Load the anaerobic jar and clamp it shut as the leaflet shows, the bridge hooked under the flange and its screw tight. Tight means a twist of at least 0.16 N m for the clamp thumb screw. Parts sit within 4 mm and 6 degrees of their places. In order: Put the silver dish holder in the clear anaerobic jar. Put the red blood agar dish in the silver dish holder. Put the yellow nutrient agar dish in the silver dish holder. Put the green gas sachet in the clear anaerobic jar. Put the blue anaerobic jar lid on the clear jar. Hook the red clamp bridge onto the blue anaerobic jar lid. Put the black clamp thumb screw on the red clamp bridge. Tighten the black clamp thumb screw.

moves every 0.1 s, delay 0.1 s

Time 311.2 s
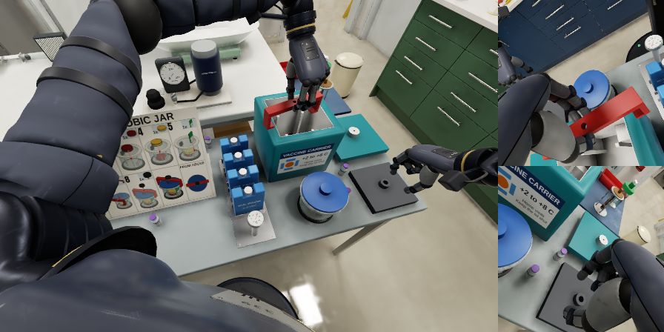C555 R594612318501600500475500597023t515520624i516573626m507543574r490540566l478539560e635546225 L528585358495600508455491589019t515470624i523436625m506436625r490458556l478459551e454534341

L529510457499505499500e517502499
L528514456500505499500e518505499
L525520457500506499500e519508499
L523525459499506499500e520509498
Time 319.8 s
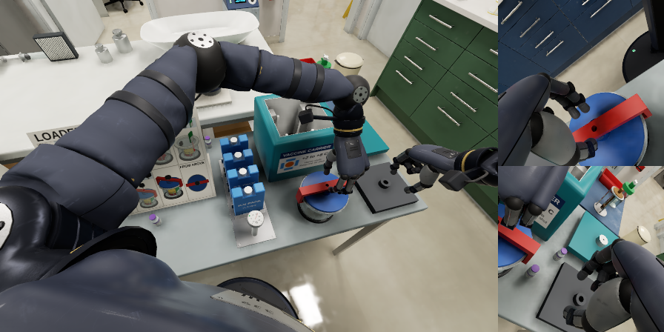C555 R594612318501600500475500597023t515520624i516573626m507543574r490540566l478539560e635546225 L554620323497600508475491597034t515478624i524429625m506429625r490460566l479461559e478550338

R494507507499500506500 L480485505500497500500
R494507508497500510500 L469478509500495500500
R496507507496500515500 L460473512500494500500e454479508
R497506506496500517500 L456471513500494500500e452480506
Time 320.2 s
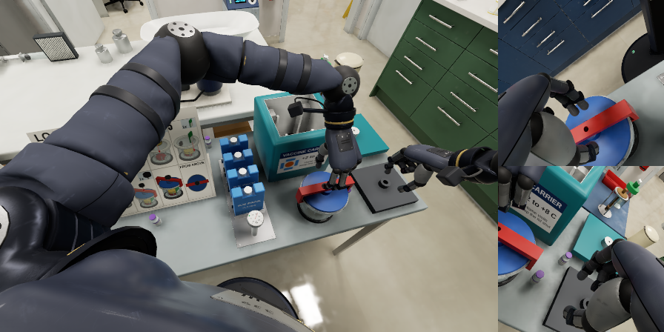C555 R592614320494600499475500597023t515520624i516573626m507543574r490540566l478539560e634548227 L548616324497600508473491596043t514482624i524424625m506424625r490460566l479461559e468546341

R498507505496500518500 L455473513499494500500e451484503
R497506506496501518500 L454475515499493500500e449486499
R497508506495501518500 L452478516499493501500e448487495
R496507506496500518500 L451480516499494501500
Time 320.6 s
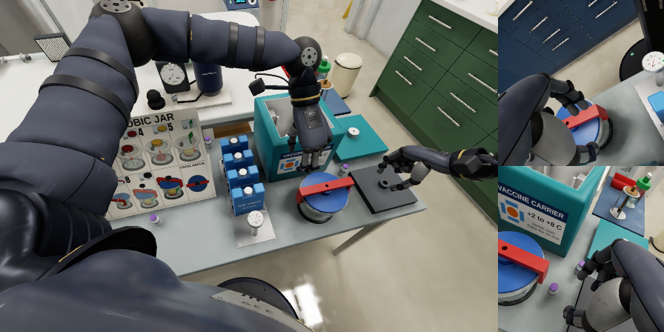C555 R590617323466594491475500597023t515520624i516573626m507543574r490540566l478539560e634553230 L527604331497600508462491592044t515482624i524424625m506424625r490460566l479461559e447539342

R496507506496500518500 L451482516499494500500
R496507505496500518500 L450485516499493500500e452498487
R496507506496500518500 L449487516499493500500e454498484
R496508505496501518500 L449490515499493500500e454501481
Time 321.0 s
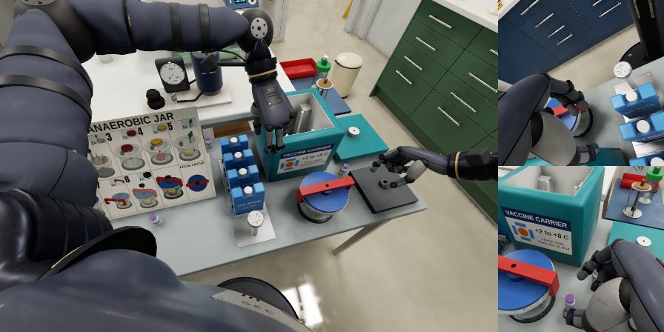C555 R587620325443581486475500597023t515520624i516573626m507543574r490540566l478539560e632562233 L506596338496600506454493588044t515482624i524424625m506424625r490460566l479461559e425536337

R495509505495501518500 L448493514499493500500e456504479
R495509505495500518500 L447494512499493501500e457505476
R494509505496500518500e488528511 L447495511499493501500e461507475
R491512505497500515500e487530509 L447496509500493500500e463509473
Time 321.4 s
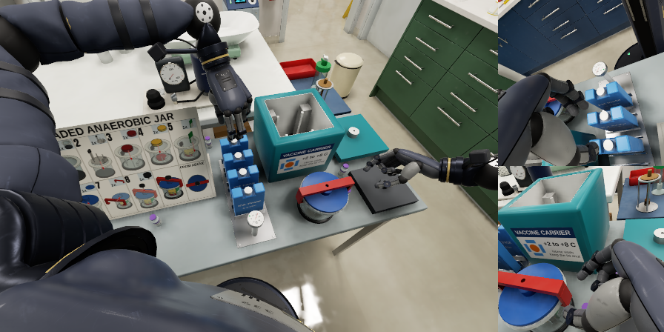C555 R585623327424562481476500597023t515520624i516573626m507543574r490540566l478539560e629571238 L483592343496600505444494583044t515482624i524424625m506424625r490460566l479461559e405538328

R489513505497500511500e487526508 L446496507500493500500e464510471
R492508503e492515505 L445497503499493500500e467511469
L445497501499492500500
L446499498499492500500
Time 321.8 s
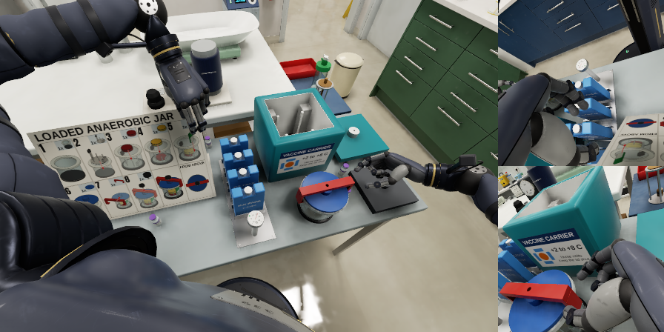C555 R581626329415547479476500597023t515520624i516573626m507543574r490540566l478539560e624581241 L460590346497600504436495576044t515482624i524424625m506424625r490460566l479461559e390542315

L446501496499493500500
R500500500 L447503493500493500500
L447504490500492501500
L447506487499492501500
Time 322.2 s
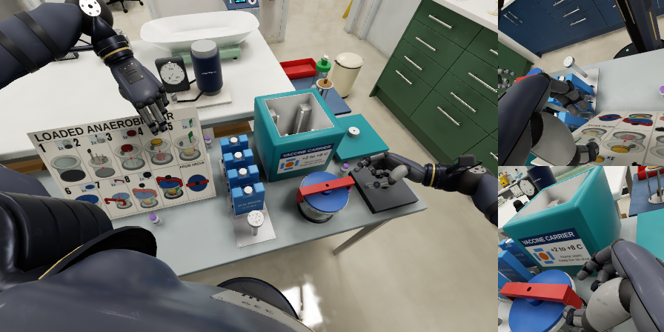C555 R580626329415548479476500597023t515520624i516573626m507543574r490540566l478539560e624581241 L437591344498600503427497569044t515482624i524424625m506424625r490460566l479461559e378549300

L448509485499493500500
L450511483499493500500e488519462
L451513482499493500500e491518465
L453515480499493499500e492510463
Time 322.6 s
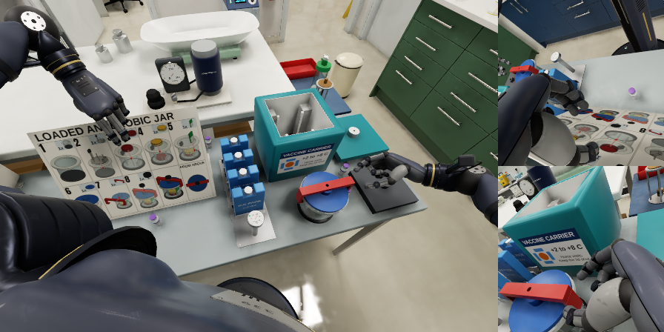C555 R580626329415548479476500597023t515520624i516573626m507543574r490540566l478539560e624581241 L414594338498600501420497560044t515482624i524424625m506424625r490460566l479461559e372556283

L453517479500493500500e493499464
L454519477500493500500e494490465
L456520477499494500500e496484469
L457522476499494500500e497483474
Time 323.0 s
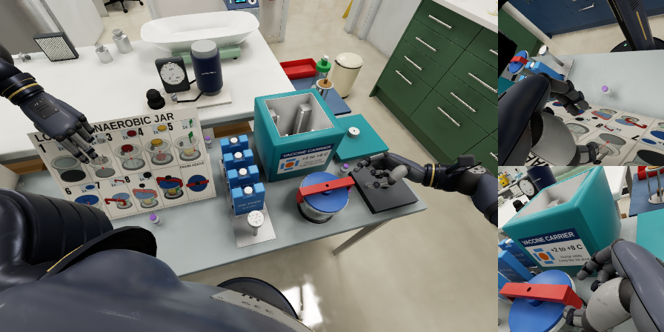C555 R580627329415548479476500597023t515520624i516573626m507543574r490540566l478539560e624582241 L394602329499600501414499551044t515482624i524424625m506424625r490460566l479461559e369557268

L458525476500494500500e499492475
L459527476500493500500
L461528476500493500500
L462531474500494500500
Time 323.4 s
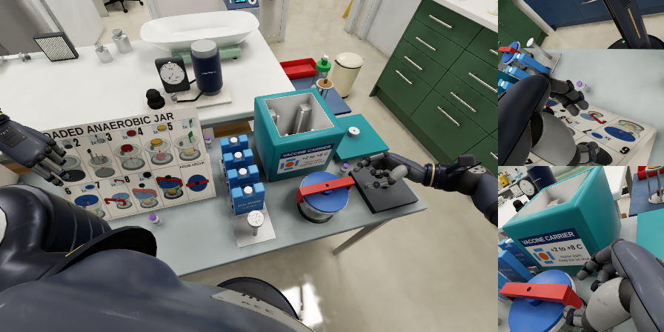C555 R580626329415548479476500597023t515520624i516573626m507543574r490540566l478539560e624581241 L378611320500600500410500544044t515482624i524424625m506424625r490460566l479461559e368553257

L464532475500495500500
L465533475500494500500
L466533475500494501500
L466533475500494501500
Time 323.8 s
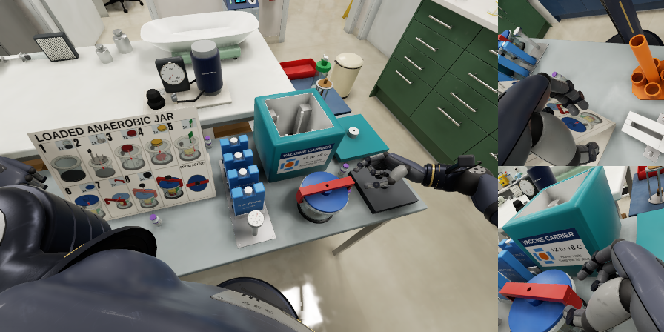C555 R580627329415548479476500597023t515520624i516573626m507543574r490540566l478539560e624582241 L360626308501600500406501535044t515482624i524424625m506424625r490460566l479461559e369555253

L466533475500495501500
L469530477500495501500e501519505
L474525481500496500500e503521505
L485515489e502513505
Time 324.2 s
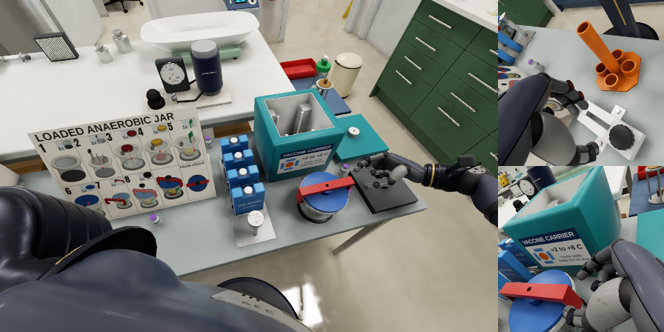C555 R580627329415548479476500597023t515520624i516573626m507543574r490540566l478539560e624582241 L348639298500600500404500528044t515482624i524424625m506424625r490460566l479461559e369561254

L495505496500499501500
hold
hold
hold
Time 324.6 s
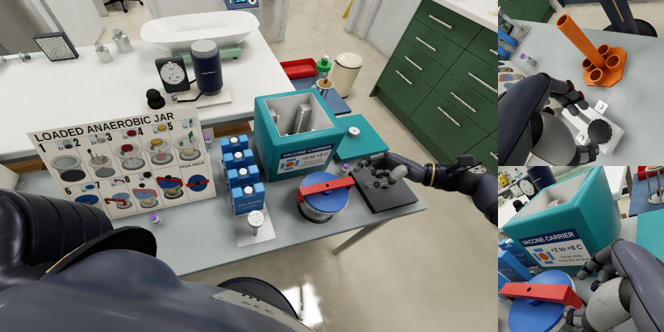C555 R580626329415548479476500597023t515520624i516573626m507543574r490540566l478539560e624581241 L342644294500600500403500524044t515482624i524424625m506424625r490460566l479461559e370564255

hold
hold
R499499501
hold
hold
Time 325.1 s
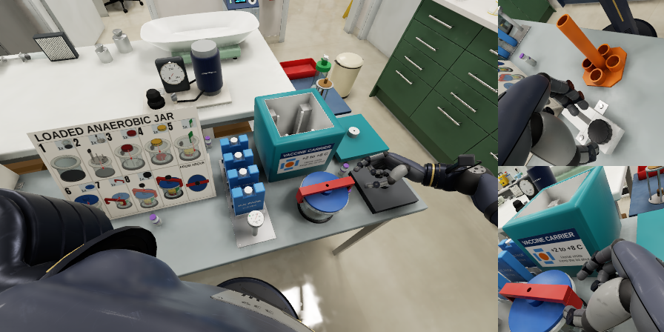C555 R580626329415548479476500597023t515520624i516573626m507543574r490540566l478539560e624581241 L342644294500600500403500524044t515482624i524424625m506424625r490460566l479461559e370564255

hold
L500507500
L499515500
L499518500
L499516500499500499500
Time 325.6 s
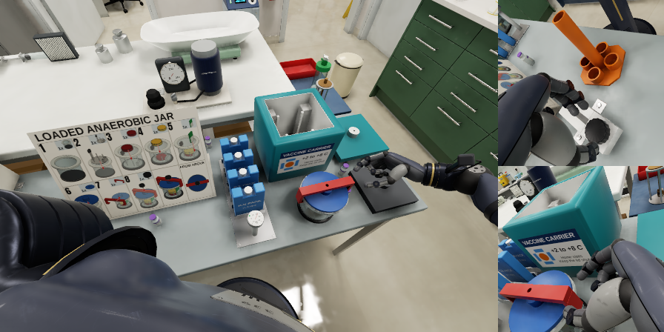C555 R580626330415548479476500597023t515520624i516573626m507543574r490540566l478539560e624581242 L342647294500600500403500524044t515482624i524424625m506424625r490460566l479461559e370566256

L500513500
L500511500500500500500
L500506500
hold
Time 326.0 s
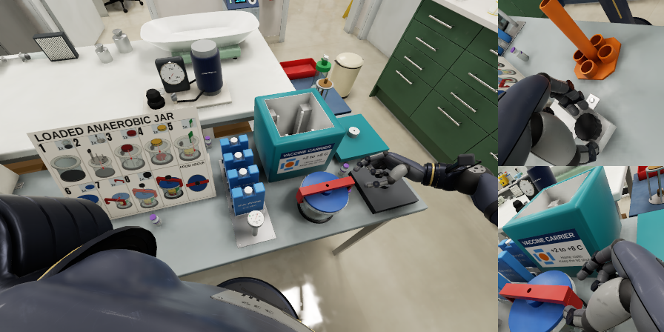C555 R580626330415548479476500597023t515520624i516573626m507543574r490540566l478539560e624581241 L342652294501600499403501524044t515482624i524424625m506424625r490460566l479461559e371570259

L500500500
Lt500495500i500505500m500505500
hold
Li500504500m500505500
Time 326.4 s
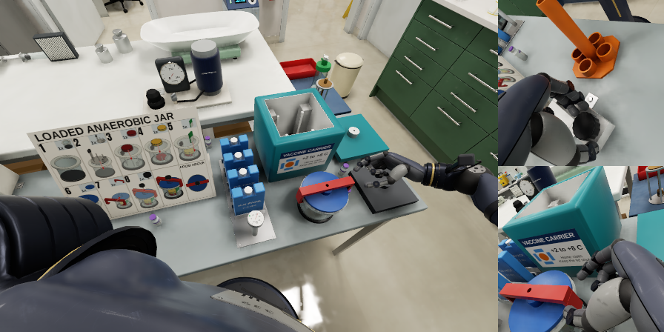C555 R580626330415548479476500597023t515520624i516573626m507543574r490540566l478539560e624581242 L342653294500600500403501524041t515481624i524425625m506425625r490460566l479461559e371571259

Lt500497500i500504500m500505500
Lt500497500i500504500m500505500
Lt500497500i500504500m500505500
Lt501500500i499500500m501500500
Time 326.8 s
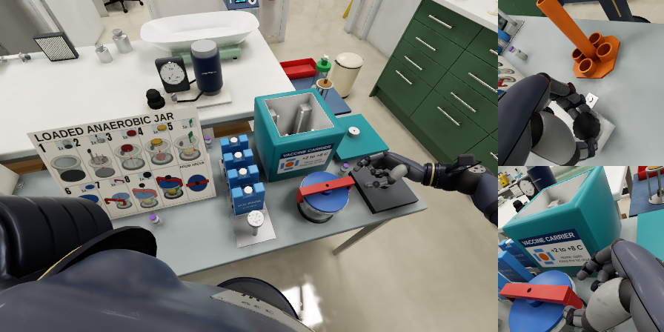C555 R580626330415548479476500597023t515520624i516573626m507543574r490540566l478539560e624581242 L342653294500600500403500524031t515477624i524431625m506432625r490460566l479461559e371571259

Lt501493499i499502500m500502499r500500499l500500499
Lt501486497i499505499m500505498r500500497l501500497
Lt501483496i499508498m500508497
L500497500r500500497l501499497
